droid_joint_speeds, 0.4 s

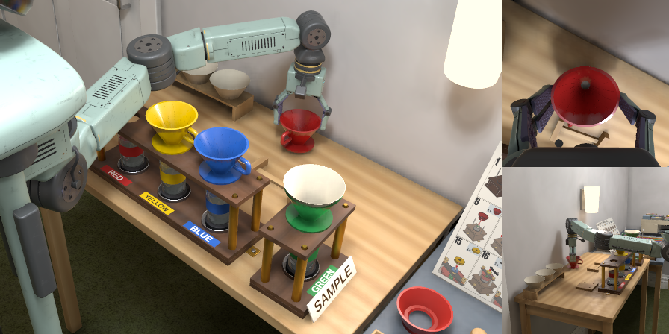R joints -22 98 86 61 85 97 115, 865 -99 74, 0 0 -100, 43 -90 0, 101. Torso joints 603. Base. Camera -180 -765 906, 62 48 -62, 65 -76 6

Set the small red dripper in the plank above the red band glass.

[-0.06, 0.10, -0.06, 0.08, -0.06, 0.08, -0.12, 0.20, 0.000, 0.000, 0.000, 0.000]
